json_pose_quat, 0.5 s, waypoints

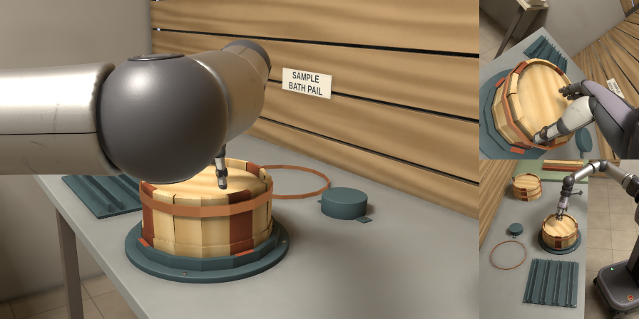R 502 -237 141, 5 5 -100, 67 74 7, 81, tips 13 -10 103, 17 88 105, 3 90 105, -10 90 102. Base. Camera -98 -646 380, 82 50 -29, 52 -85 0
{"arm": {"position": [0.502, -0.237, 0.141], "rotation": [0.015, 0.361, 0.932, 0.033], "gripper": 0.081, "thumb": [0.013, -0.010, 0.103], "index": [0.017, 0.088, 0.105], "middle": [0.003, 0.090, 0.105], "ring": [-0.010, 0.090, 0.102]}, "base": [0.000, 0.000, 0.000]}

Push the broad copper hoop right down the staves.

{"arm": {"position": [0.488, -0.216, 0.140], "rotation": [0.025, 0.543, 0.838, 0.039], "index": [0.017, 0.089, 0.105]}}
